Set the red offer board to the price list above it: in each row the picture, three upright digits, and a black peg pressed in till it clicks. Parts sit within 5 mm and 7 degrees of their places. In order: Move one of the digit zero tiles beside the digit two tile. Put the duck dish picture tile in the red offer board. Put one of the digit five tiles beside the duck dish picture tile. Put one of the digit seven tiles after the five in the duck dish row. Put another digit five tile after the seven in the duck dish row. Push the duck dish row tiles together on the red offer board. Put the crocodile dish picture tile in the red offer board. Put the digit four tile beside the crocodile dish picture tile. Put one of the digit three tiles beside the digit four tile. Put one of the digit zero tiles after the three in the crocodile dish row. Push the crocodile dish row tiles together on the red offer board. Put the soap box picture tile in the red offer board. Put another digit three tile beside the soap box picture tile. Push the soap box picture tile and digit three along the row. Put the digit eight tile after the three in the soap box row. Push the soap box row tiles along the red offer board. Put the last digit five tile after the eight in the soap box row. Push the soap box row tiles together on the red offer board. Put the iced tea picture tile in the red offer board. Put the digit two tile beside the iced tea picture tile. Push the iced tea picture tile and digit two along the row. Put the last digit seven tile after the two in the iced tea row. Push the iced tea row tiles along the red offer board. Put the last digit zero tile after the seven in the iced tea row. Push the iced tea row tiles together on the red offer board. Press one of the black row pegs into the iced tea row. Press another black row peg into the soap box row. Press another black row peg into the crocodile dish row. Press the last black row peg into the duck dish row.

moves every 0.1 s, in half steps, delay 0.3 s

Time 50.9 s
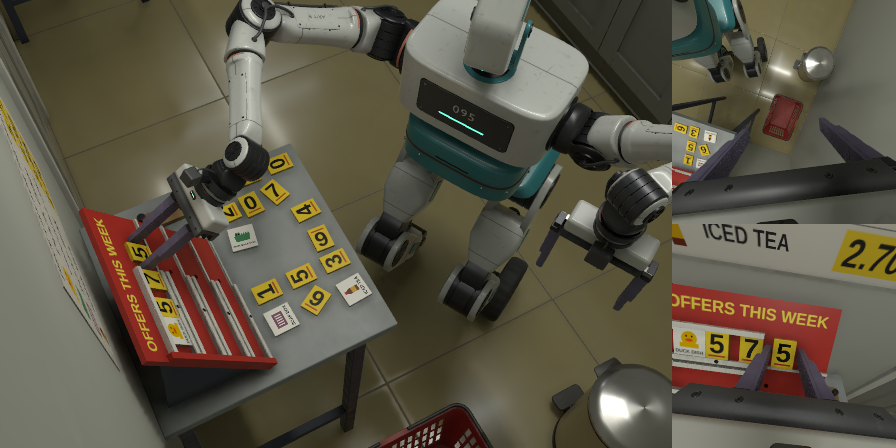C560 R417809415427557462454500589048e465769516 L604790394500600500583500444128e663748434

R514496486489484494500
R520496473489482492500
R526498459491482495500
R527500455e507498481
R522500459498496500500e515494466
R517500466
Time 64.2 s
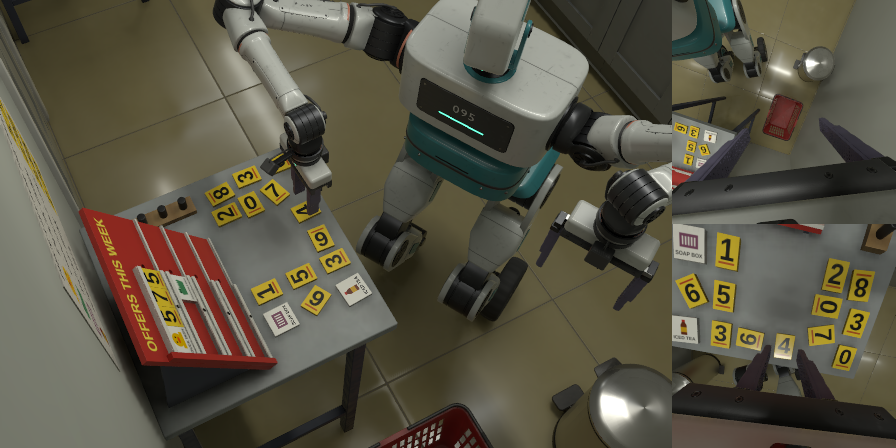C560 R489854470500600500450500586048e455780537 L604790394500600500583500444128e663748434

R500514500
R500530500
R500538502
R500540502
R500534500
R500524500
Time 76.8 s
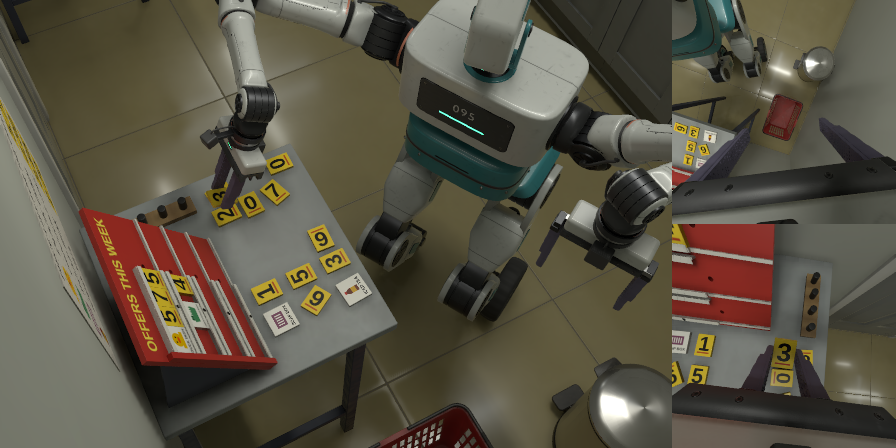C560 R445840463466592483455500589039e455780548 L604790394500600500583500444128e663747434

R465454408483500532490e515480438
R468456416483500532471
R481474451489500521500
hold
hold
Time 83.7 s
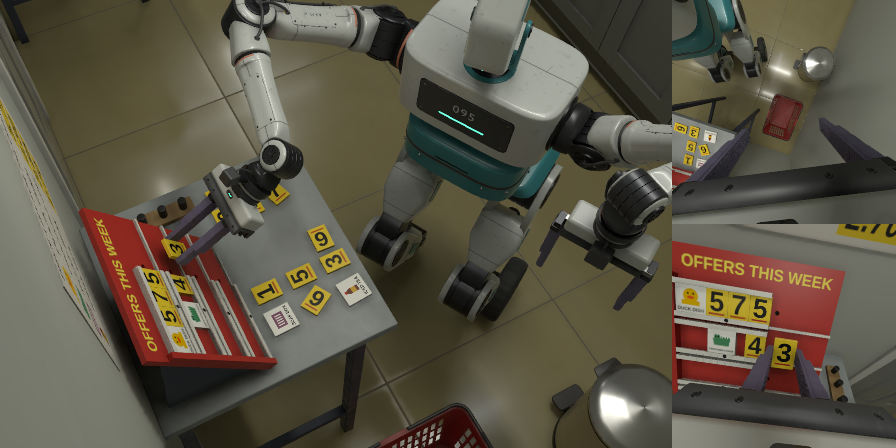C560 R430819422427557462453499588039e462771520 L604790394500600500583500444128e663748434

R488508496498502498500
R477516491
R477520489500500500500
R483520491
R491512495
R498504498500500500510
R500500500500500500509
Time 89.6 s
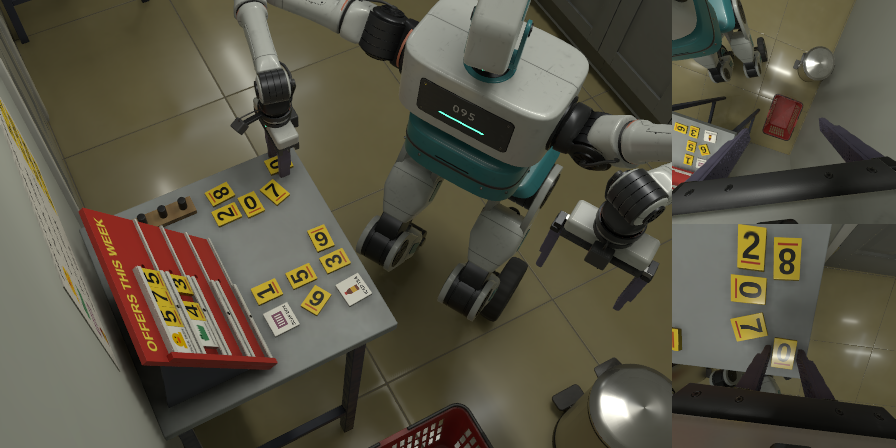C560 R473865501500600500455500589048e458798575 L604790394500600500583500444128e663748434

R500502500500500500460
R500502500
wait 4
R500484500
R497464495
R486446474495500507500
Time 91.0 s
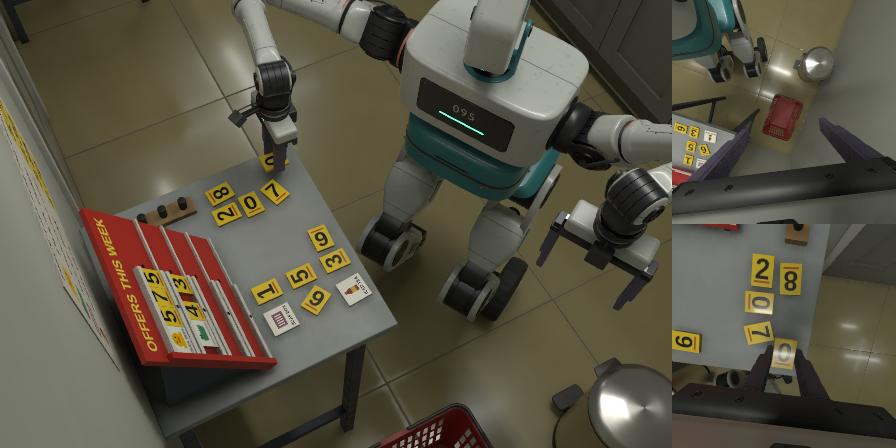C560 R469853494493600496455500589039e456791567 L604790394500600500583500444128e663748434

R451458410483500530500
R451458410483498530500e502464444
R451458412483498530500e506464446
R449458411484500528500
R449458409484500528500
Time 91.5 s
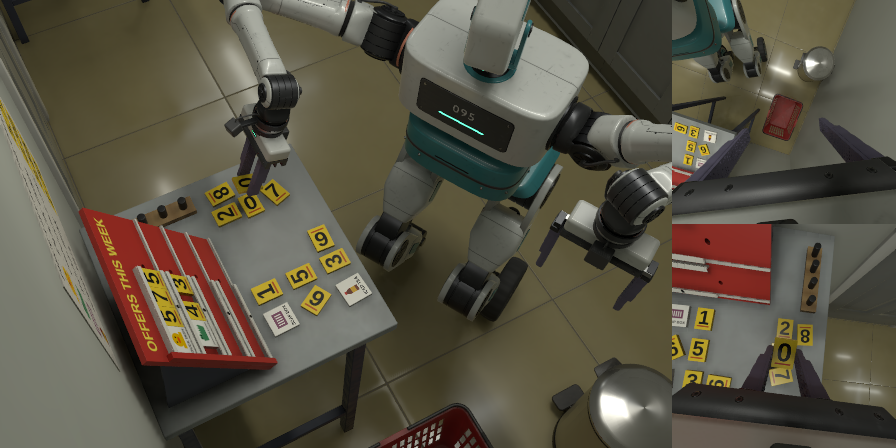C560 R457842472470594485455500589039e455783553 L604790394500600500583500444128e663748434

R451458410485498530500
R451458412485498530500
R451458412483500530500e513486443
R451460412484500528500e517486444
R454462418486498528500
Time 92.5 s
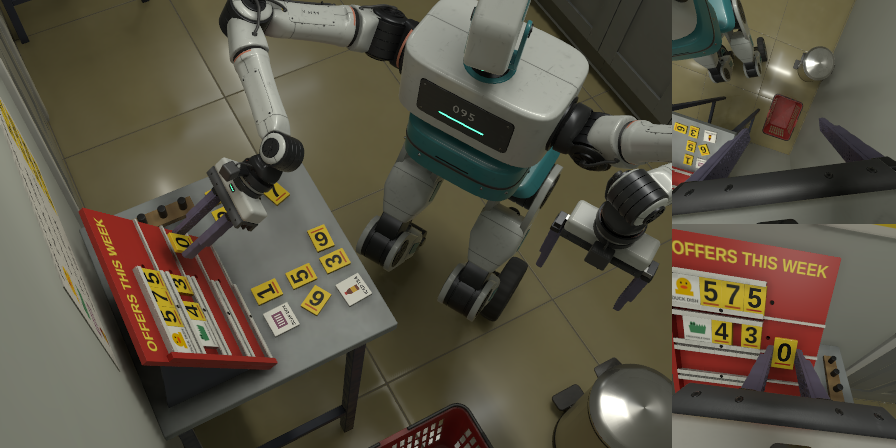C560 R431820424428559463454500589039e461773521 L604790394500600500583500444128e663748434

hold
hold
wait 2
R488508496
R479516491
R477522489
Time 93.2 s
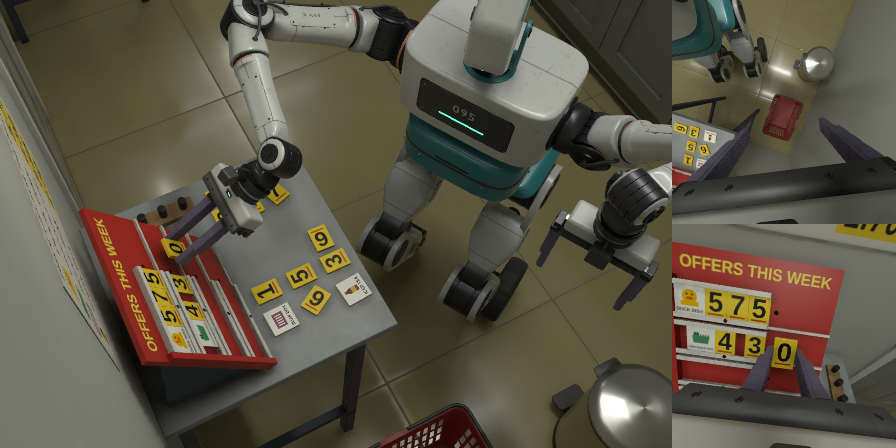C560 R430819422428558462454500589039e461773520 L604790394500600500583500444128e663748434

R485520492
R490512497
R496502499500500502510
R500500500500500500509
hold
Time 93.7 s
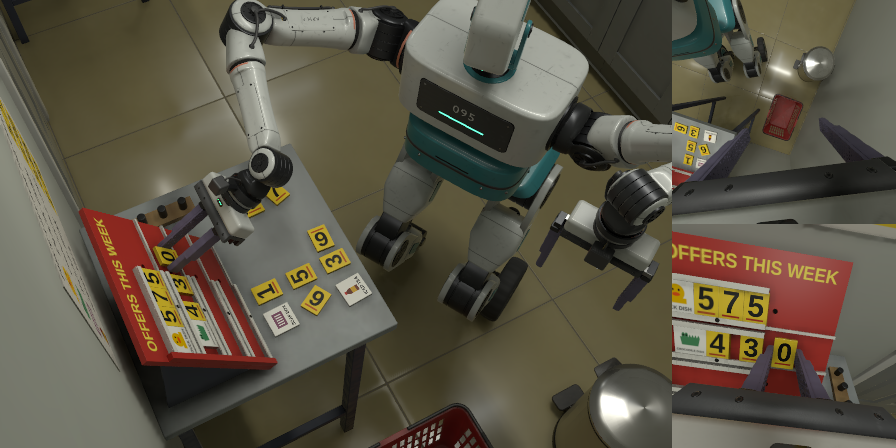C560 R426824420428558462454500589039e461776519 L604790394500600500583500444128e663748434

hold
hold
hold
R502498498
R507498493494492497500
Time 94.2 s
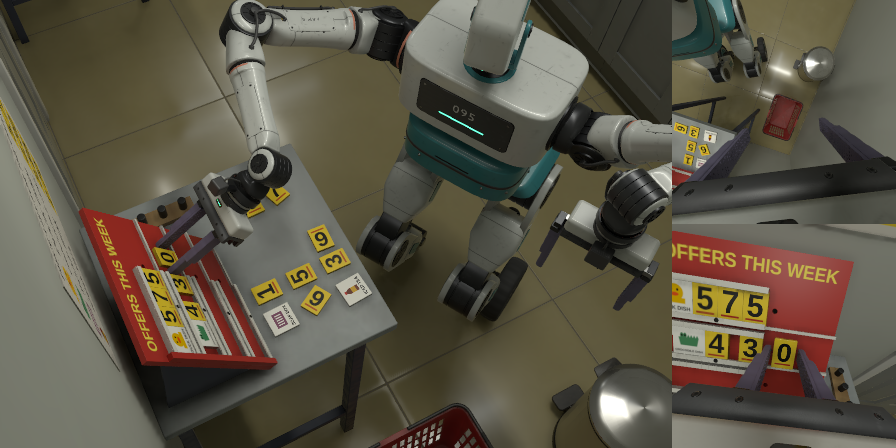C560 R426824420428558462454500589048e461776519 L604790394500600500583500444128e663748434

R513498484489484494500
R518498472489482494500
R526498459490482497500e498504500
R527500455494490497500e507496481
R522500459
R517500466
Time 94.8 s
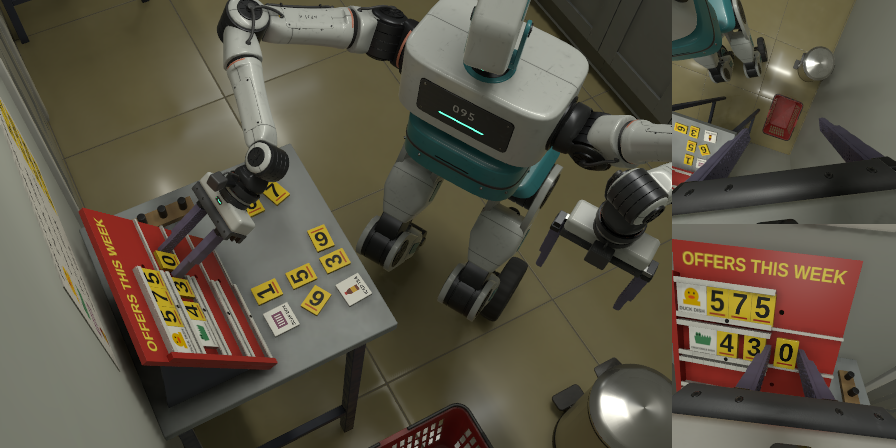C560 R428823417433557452446507584048e459777522 L604790395500600500583500444128e663748434

R514500476498498500500
R506500489
hold
hold
hold
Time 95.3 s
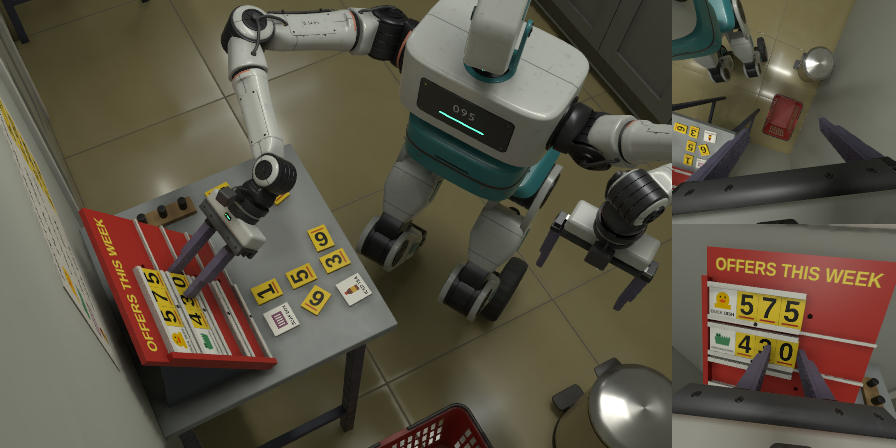C560 R434823407436557448442510581048e462776515 L604790394500600500583500444128e663748434

hold
R514492504
R529486510500500498500
R553494512508500487500
R567512512518504476515
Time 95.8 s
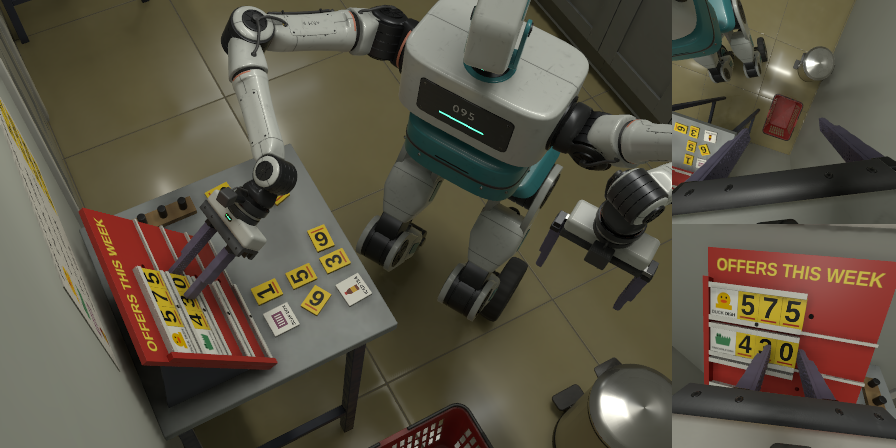C560 R435822407436557448443510581048e462776515 L604790394500600500583500444128e663748434

R570538506525504469500
R567558498528504464500
R565564496528504460500
R565564496530504460500
R565562496530502460500
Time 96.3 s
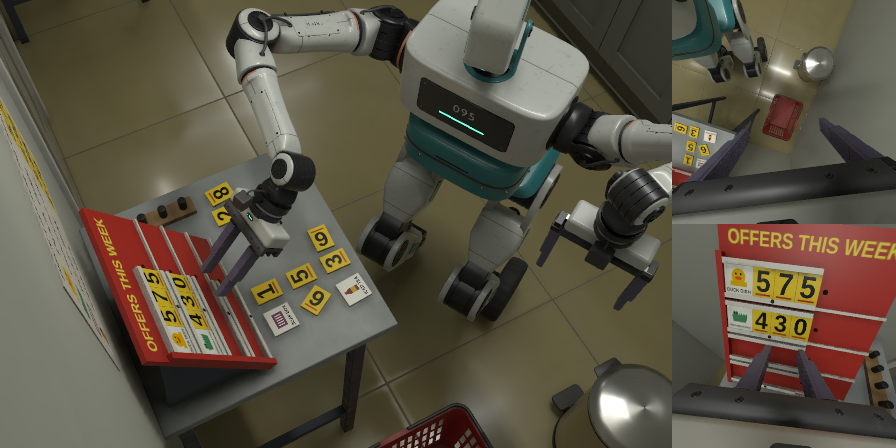C560 R451829409450577461447509584056e466775508 L604790394500600500583500444128e663748434

R565562496530502460500
R565562496530502462500
R563560495528500464500
R551548498521498471500
R535534499515500480500
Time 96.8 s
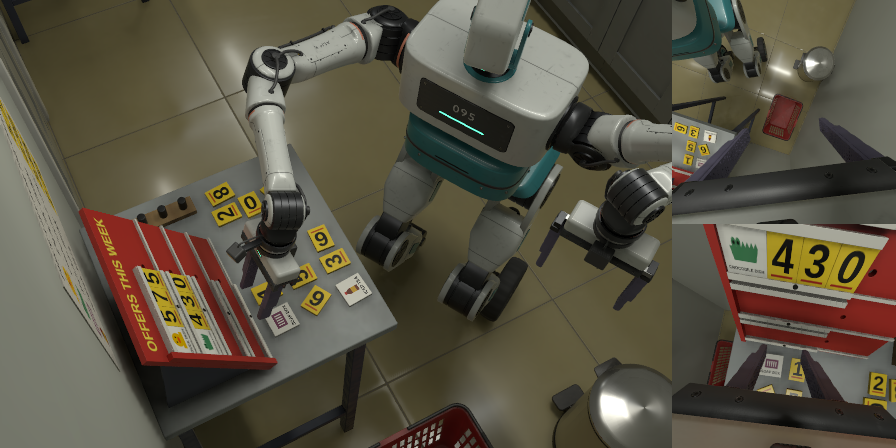C560 R468844408480597485451504587063e472781495 L604790394500600500583500444128e663748434

R516516498508500489500
R504504499
hold
hold
hold
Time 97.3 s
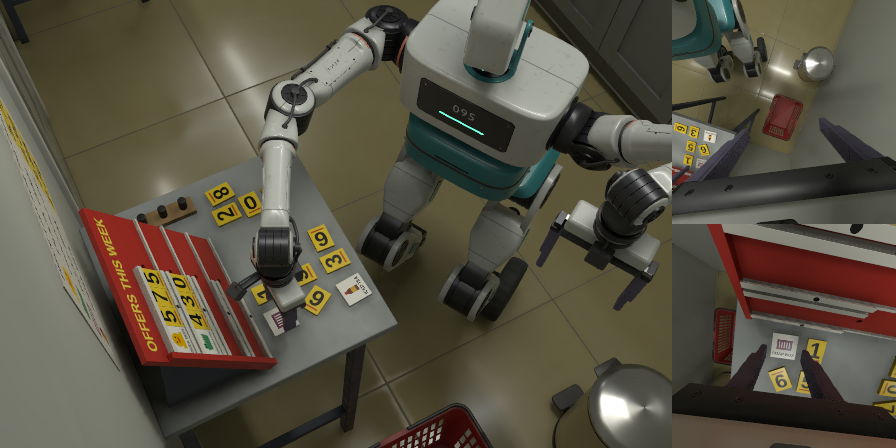C560 R478854407501600500451500587063e482790482 L604790394500600500583500444128e663748434

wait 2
R498514500
R498528500
R500538500
R500540500
R500536500
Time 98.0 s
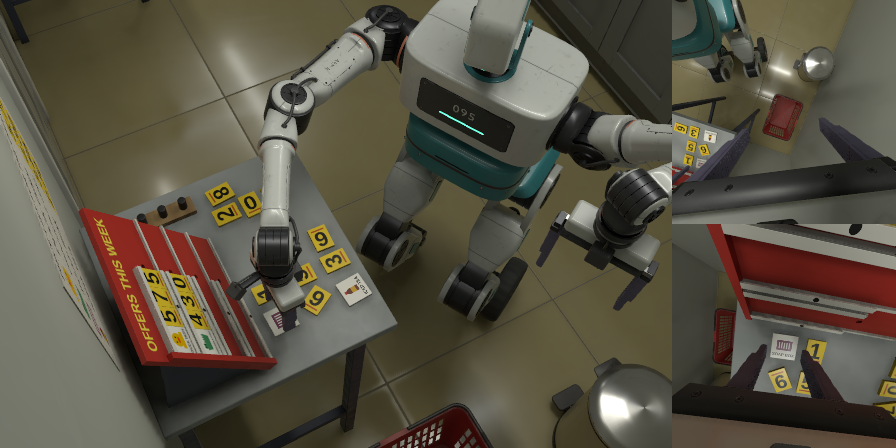C560 R478856407500600500451500587063e481792482 L604790394500600500583500444128e663748434

R500524500
R500512500
hold
hold
R500500500500500502460
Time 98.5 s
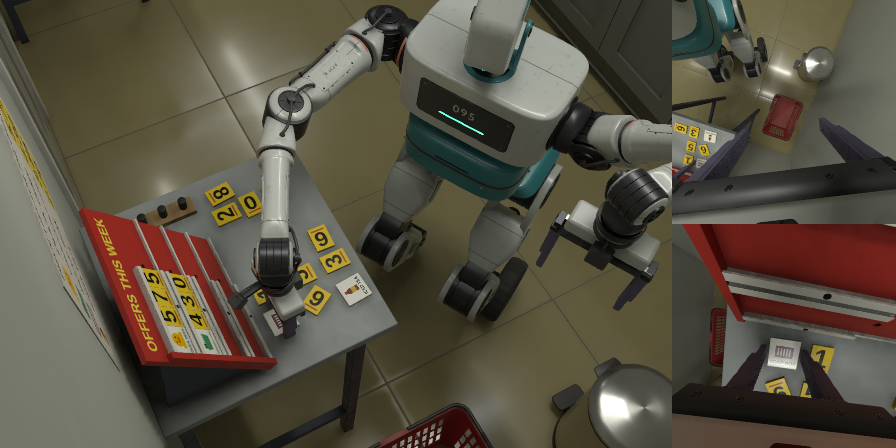C560 R478864407500600500451500587063e481795483 L604790394500600500583500444128e663748434

R500500500500500502460
R500500500500500500460
hold
R500500500500500500460
R502500500500500500490
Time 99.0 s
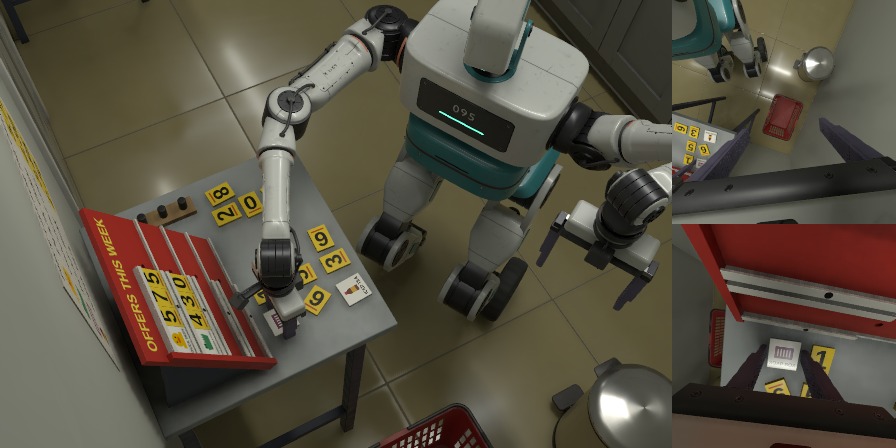C560 R478865407499600499451500587063e480795483 L604790394500600500583500444128e663748434

R500500500500500500490
R500500500500500500490
hold
hold
hold
hold
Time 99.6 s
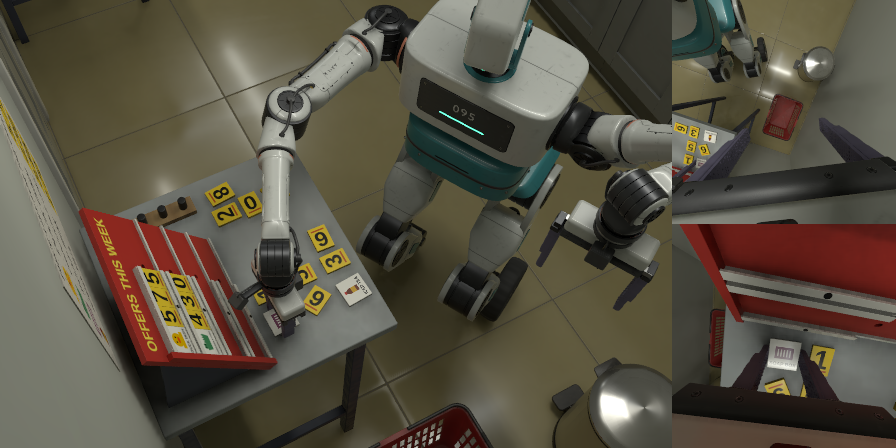C560 R478865407499600499451500587054e480795483 L604790394500600500583500444128e663748434

hold
R500484500
R496466501500500502500
R480448509494500511500
R463438519489502523500
R445444528483502534500e454442562
R436456533480502539500
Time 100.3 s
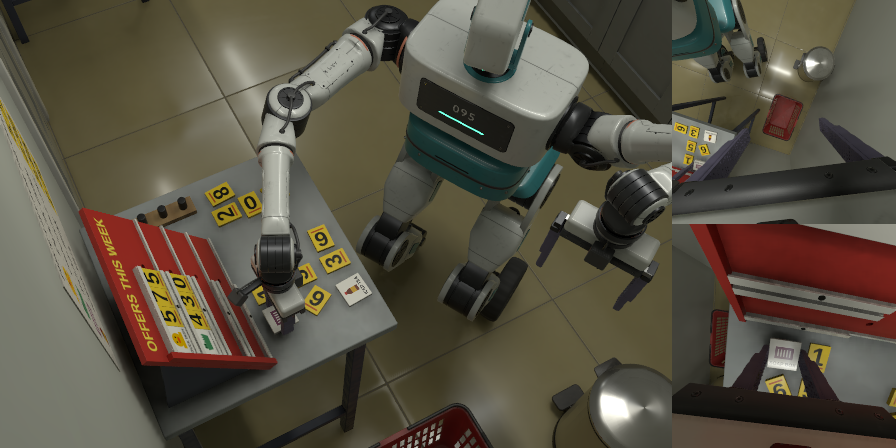C560 R476858408496600498451500587054e479791485 L604790394500600500583500444128e663748434

R434462537480502541500
R434462537480502541500
R432462534477502543500
R432462534477502543500
R434462535477500543500
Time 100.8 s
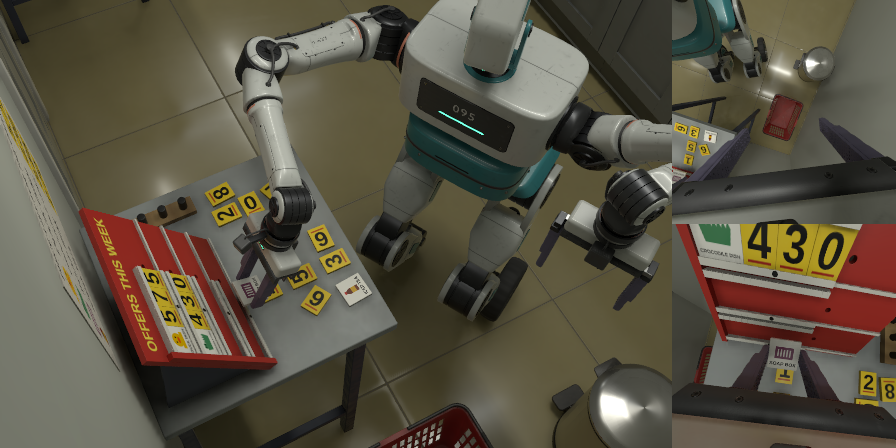C560 R461846416464591481453499588054e469780499 L604790394500600500583500444128e663748434

R436464533480500541500
R447470527483502532500
R463478519487502522500e494494523
R480488509494500513500
R493496503499500506500
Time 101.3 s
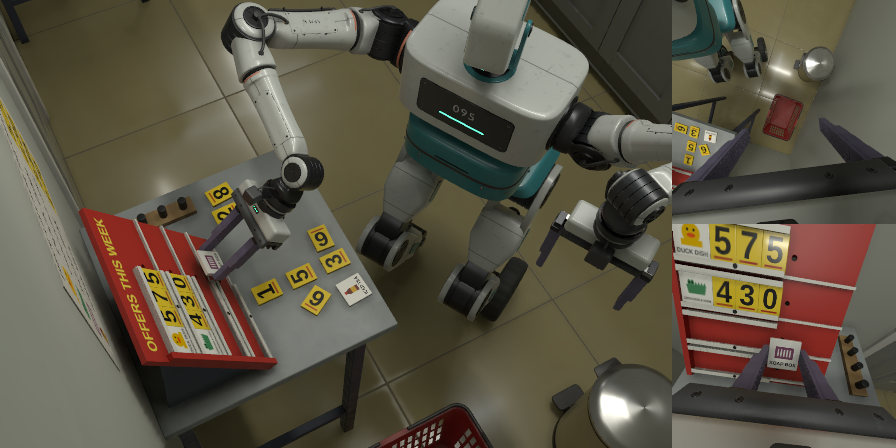C560 R443836425432565464453500588054e462775516 L604790394500600500583500444128e663748434

hold
hold
hold
hold
hold
R489508494
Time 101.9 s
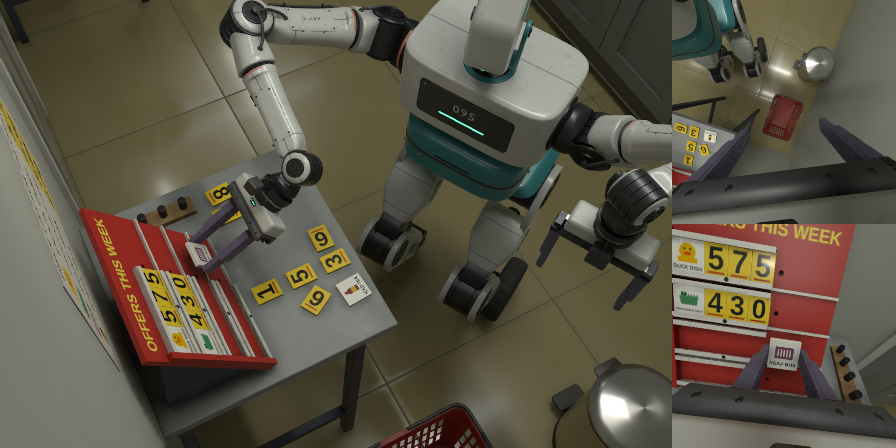C560 R439834427427557462454500589054e461774519 L604790394500600500583500444128e663748434

R479514489
R477520489
R483518491
R490510497
R498504498500500500510
R500502500500500498509
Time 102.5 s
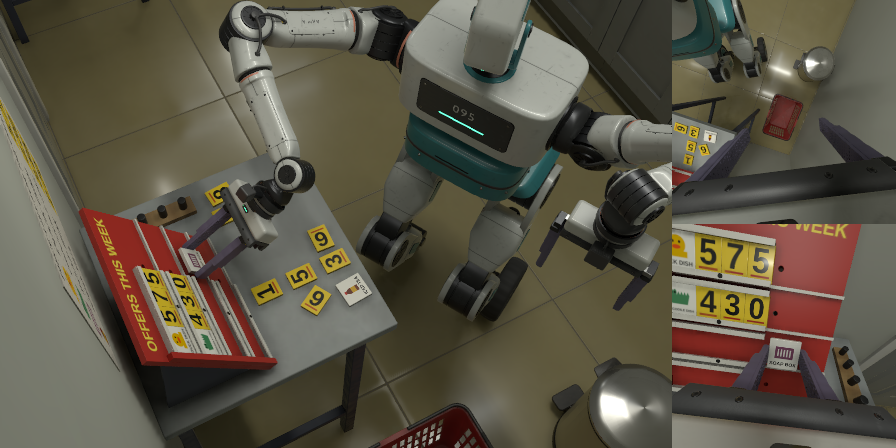C560 R435837425427557463454500589054e461776518 L604790394500600500583500444128e663748434

hold
hold
R503498496
R511500483
R521502469
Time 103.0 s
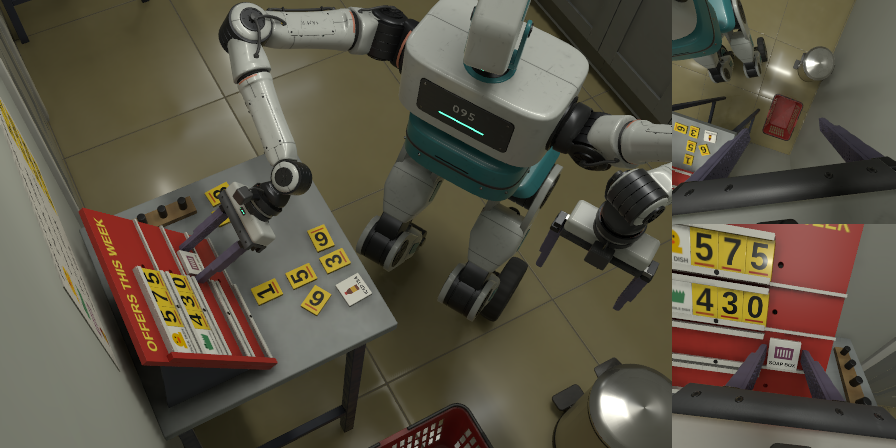C560 R435838425428558462454500589063e460777518 L604790394500600500583500444128e663748434

R529502452
R531502442
R528500446
R522500459
R511498477
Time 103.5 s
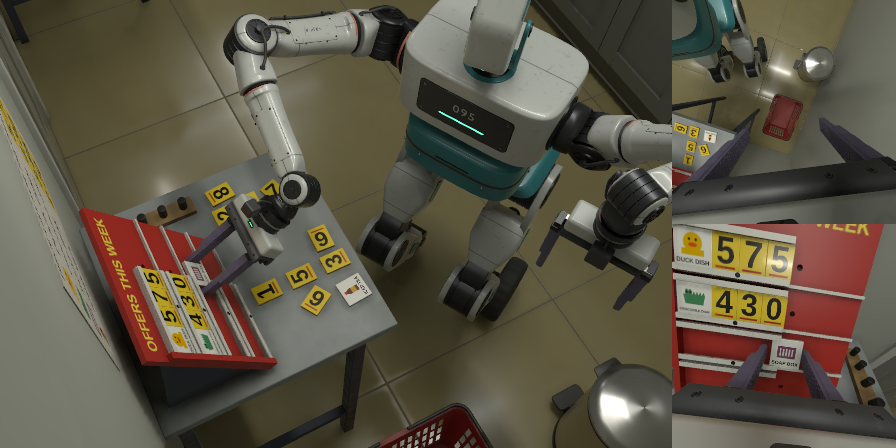C560 R439838416428558463454500589063e463777511 L604790394500600500583500444128e663748434

Re507494493
hold
R500500500
hold
hold
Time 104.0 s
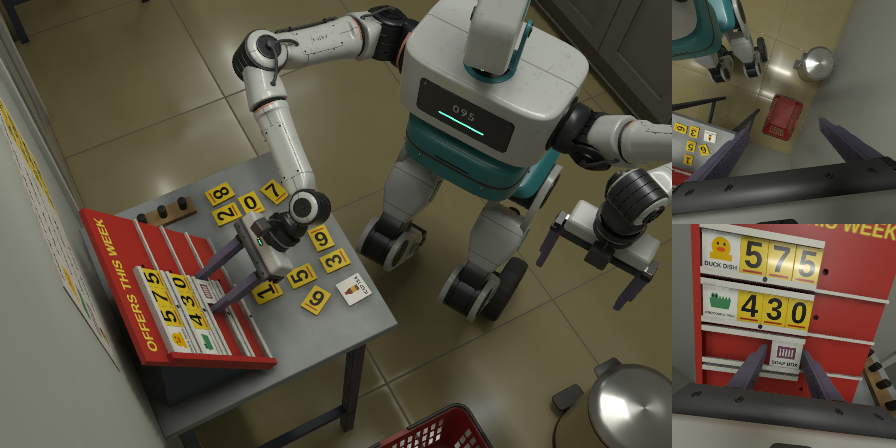C560 R443838409428558463454500589063e468778502 L604790394500600500583500444128e663748434

R513490508
R530480517
R554480528503500492500
R575492538509500479482
R587512543517502468500
R594532548522502459500
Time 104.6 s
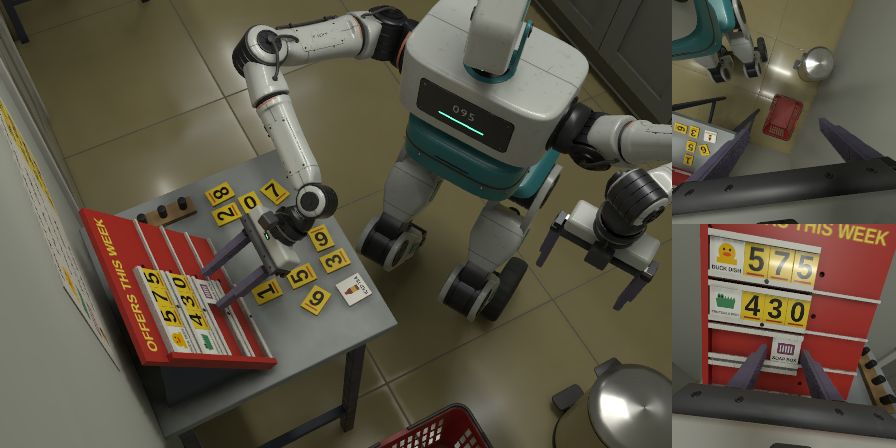C560 R448836411428558462454500589063e468776503 L604790394500600500583500444128e663748434

R600542549525500455500e497500504
R599542551525500453500e495504503
R602540550526500451500
R602542550526500451500
R599542551525500453500
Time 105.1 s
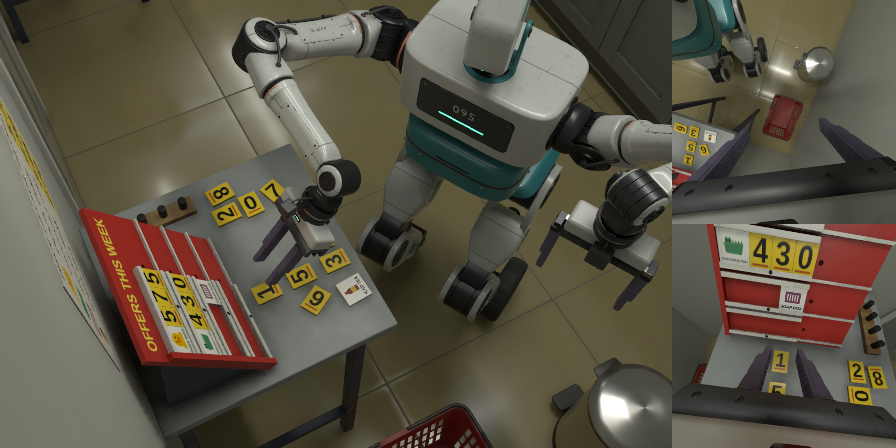C560 R475842425456587477454500589045e468774505 L604790394500600500583500444128e663748434

R596540549523500455500
R575532538517500464500
R551522526514500474500
R527510512
R510504503
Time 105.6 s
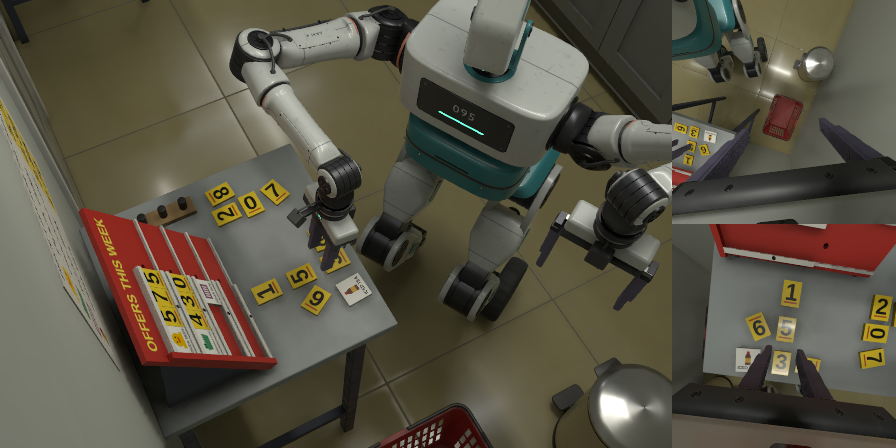C560 R500852438493600496454500589045e465782504 L604790394500600500583500444128e663748434

R502500500500500498500
R500500500
hold
hold
hold
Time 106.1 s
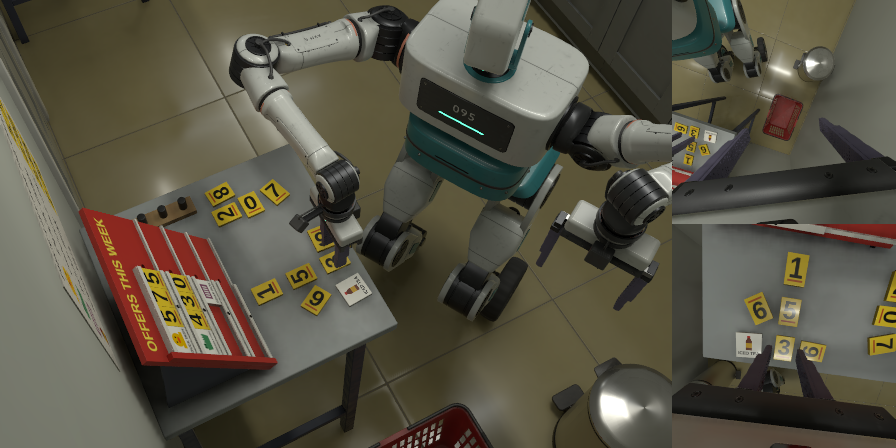C560 R504854440500600500454500589045e465783504 L604790394500600500583500444128e663748434

R502514500
R504528503500502500500
R506540503
R504542503502502500500
R502534500
R500524500
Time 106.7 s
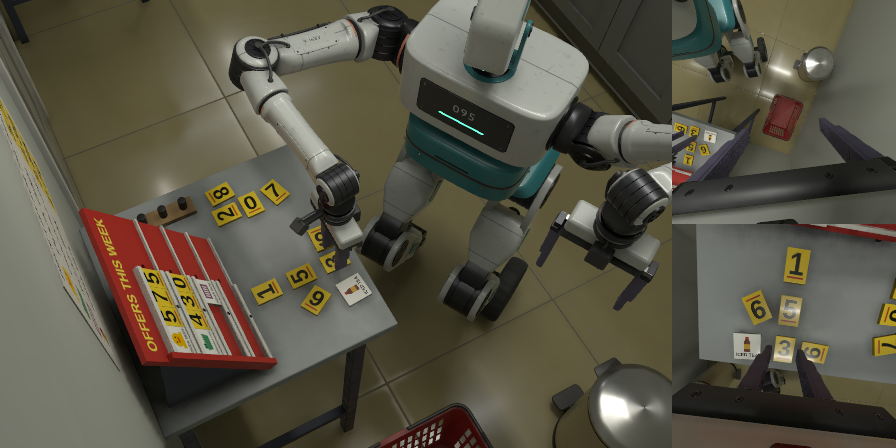C560 R504859440500600500455500589045e464786503 L604790394500600500583500444128e663748434

R500512500
R502504500
hold
R500500500500500500460
R500500500500500500460
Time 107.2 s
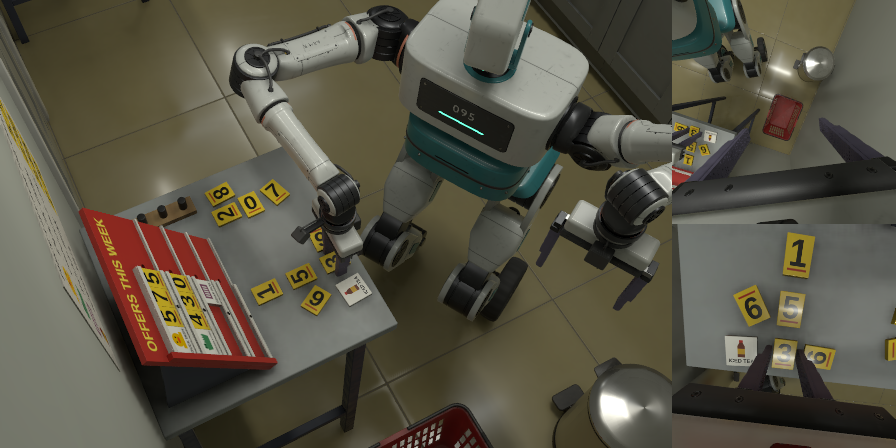C560 R505865440500600501455499589045e464788502 L604790394500600500583500444128e663748434

R500500500500500500460
R500502500500500500460
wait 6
R498480500
R492458499497500504500e503472507
R463444490492500515500e502460516
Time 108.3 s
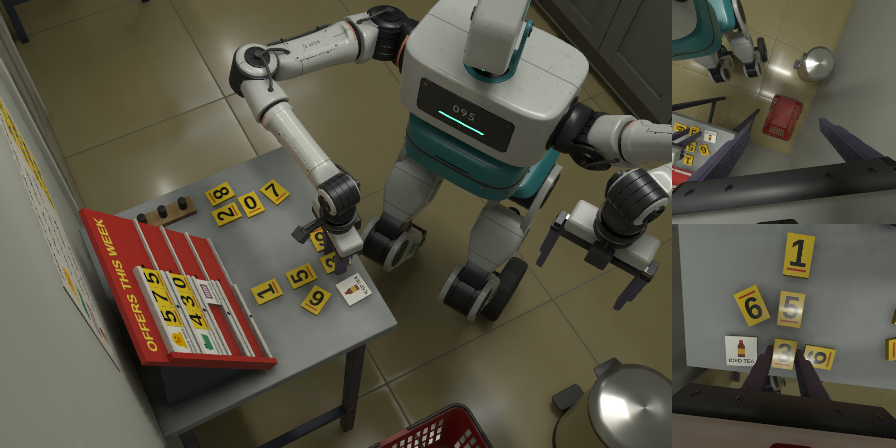C560 R505865440500600500455500589039e464788502 L604790394500600500583500444128e663748434

R431442486486500526500e501458522
R406448482483500536500
R390456477480498541500
R384460477479498543500
R384460477477500545500
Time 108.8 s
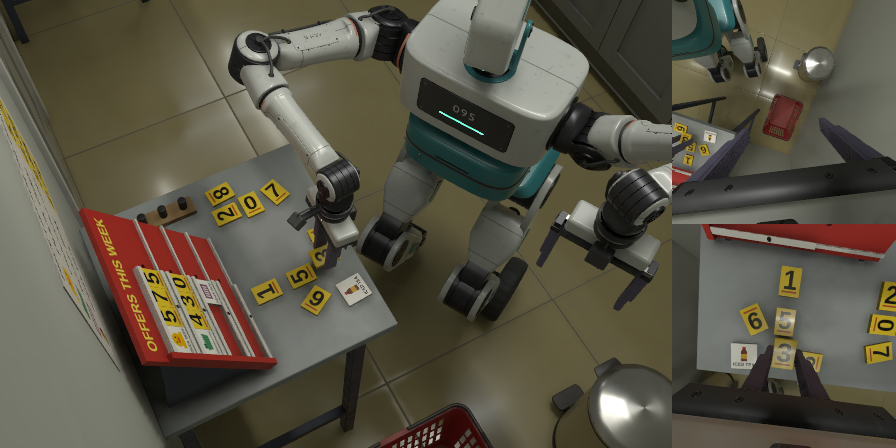C560 R494852438486599492455500589039e464779507 L604790394500600500583500444128e663748434

R384462477477500545500
R386462477477500545500
R386462477477500543500
R392462478478498541500e492498523
R416470481483498534500
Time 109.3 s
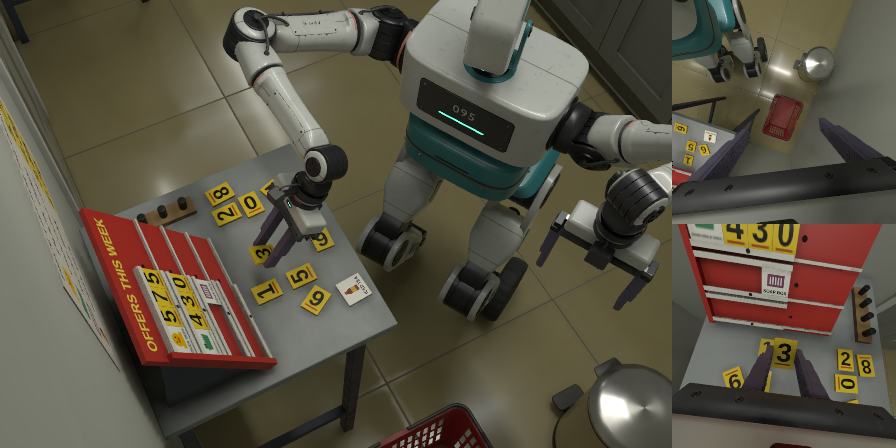C560 R466843432452584475455500589039e462776514 L604790394500600500583500444128e663748434

R443480487488500525500
R471490494
R490498499497500504500
R500500500
hold
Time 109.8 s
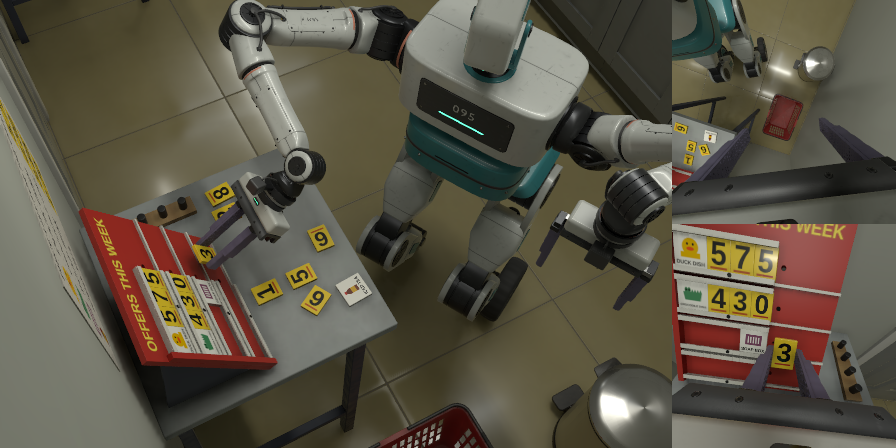C560 R441834427428559463454500589039e460776519 L604790394500600500583500444128e663748434

hold
hold
hold
R489508494
R479518489
R479522489
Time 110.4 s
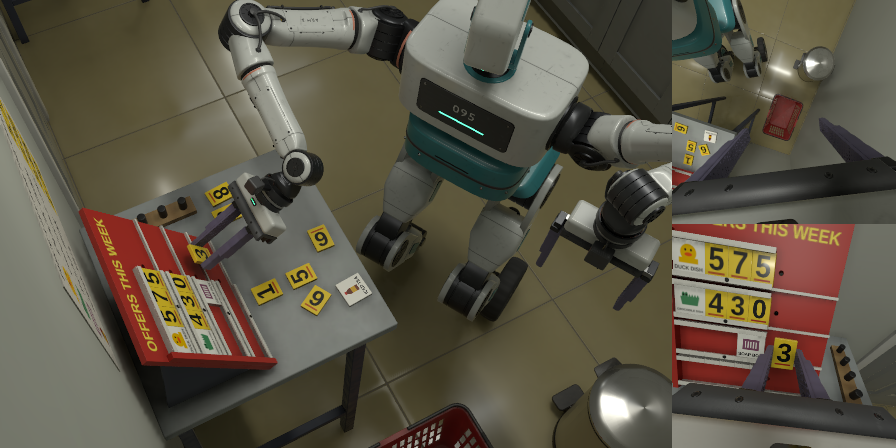C560 R440834427427557462454500589039e460776519 L604790394500600500583500444128e663748434

R483518491
R490512497
R498504500500500500510
R500500500500500500509
hold
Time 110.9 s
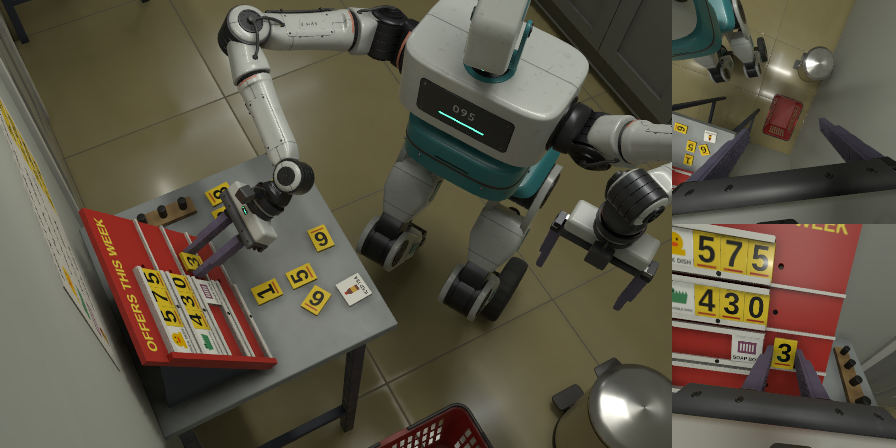C560 R435838425427557462454500589039e460779518 L604790394500600500583500444128e663748434

hold
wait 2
R502500498
R508500487
R516500472
R525502455
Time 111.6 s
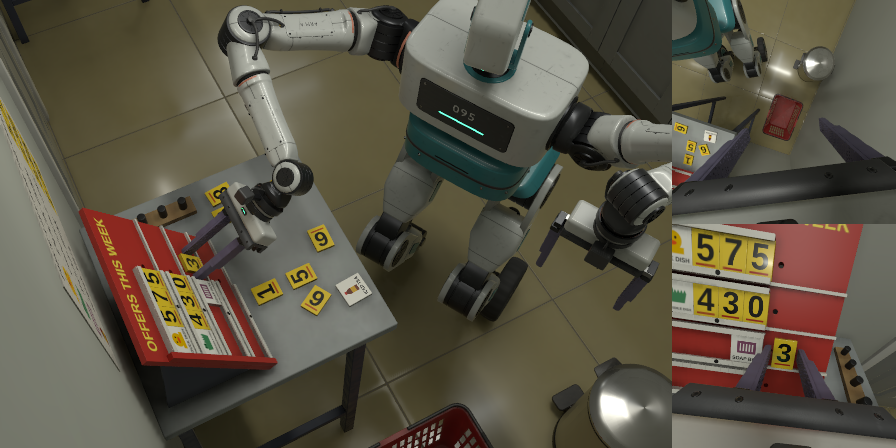C560 R435838424427557462454500589048e460779518 L604790394500600500583500444128e663748434

R530502446
R526500451e526498451
R517500464
R511500481
hold
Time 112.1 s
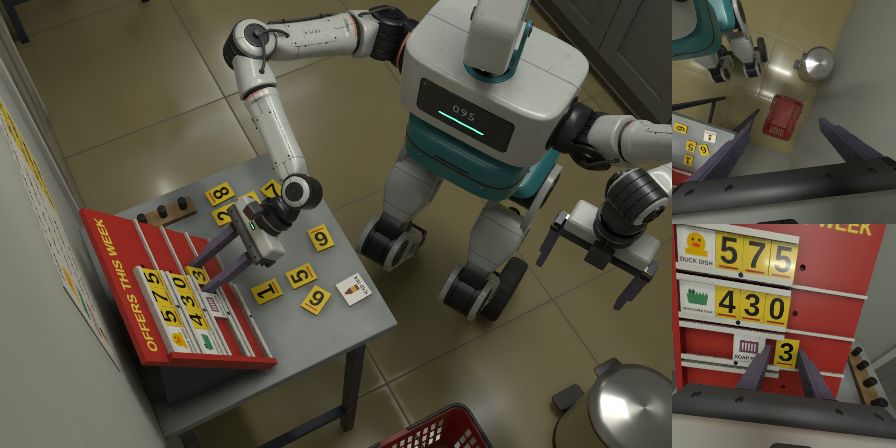C560 R441838414427557462454500589048e465780506 L604790394500600500583500444128e663748434

R500500498
hold
hold
hold
hold
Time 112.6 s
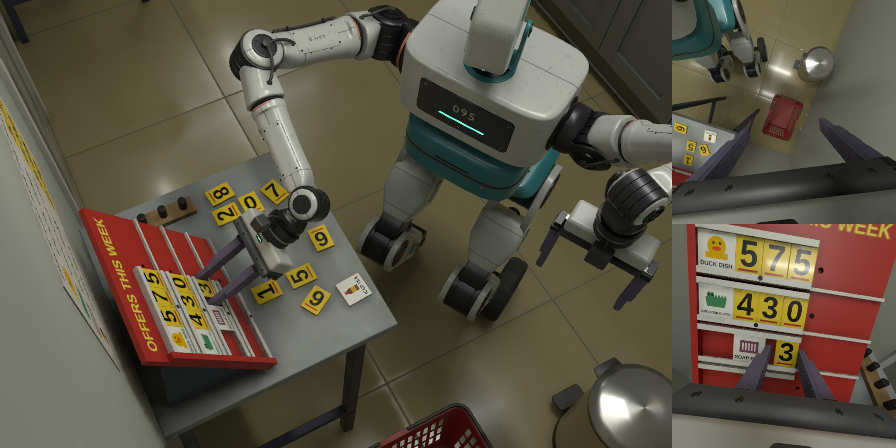C560 R443838411427557462454500589048e466780504 L604790394500600500583500444128e663748434

R515488508
R529476521504498501500
R531476537522484501500
R525488550542470504495
R512502554552462506500
R501512551556458506500
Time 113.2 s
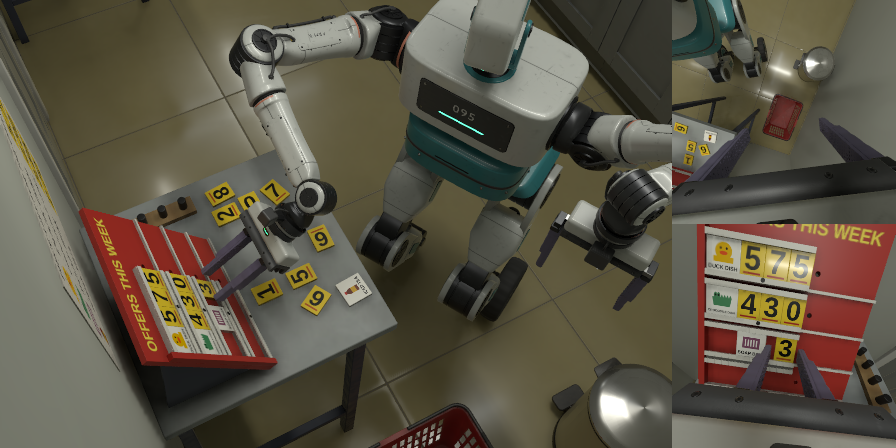C560 R448835415429559462449494586048e466776507 L604790394500600500583500444128e663748434

R495516548556454504500e490482543
R495516550554452504500e489484545
R495516550550450503500e487494545
R495516550550448501500e487498545
R495516550548446501500e490500543
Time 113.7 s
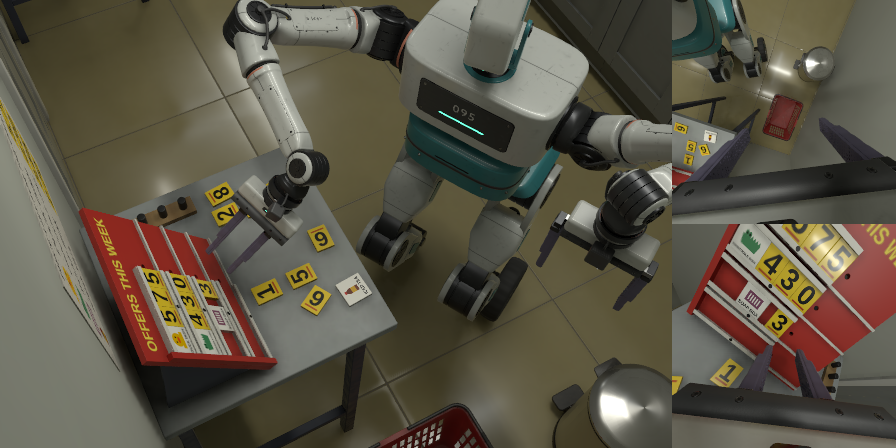C560 R448837429439573468423456545043e463771519 L604790394500600500583500444128e663748434

R495516548546444501500e490502543
R495516548544442501500e488506541
R495514548541442498500e488508541
R495516550539440498500e490510541
R495518550539438496500
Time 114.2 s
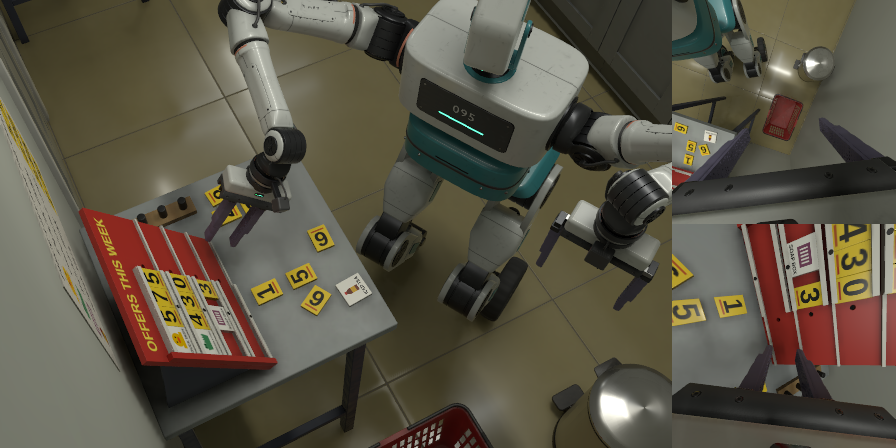C560 R447841441452584475416448486043e460771528 L604790394500600500583500444128e663748434

R495516550537438495500
R495514548533436495500
R495516548531434495500
R495516550529434492500
R495516550528434490500
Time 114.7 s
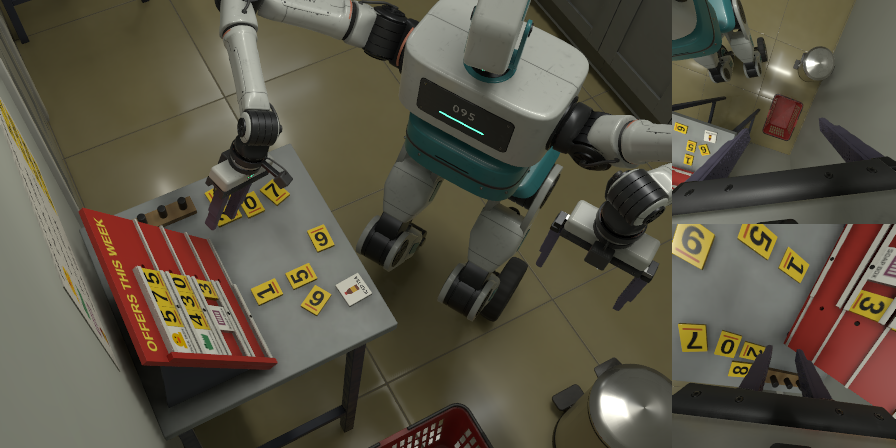C560 R446846456469593483446468422043e457776542 L604790394500600500583500444128e663748434

R495516548524434489500e498514528
R495516548522432489500e498512526
R495514550520432489500
R495516548518432487500
R495516546514436486500
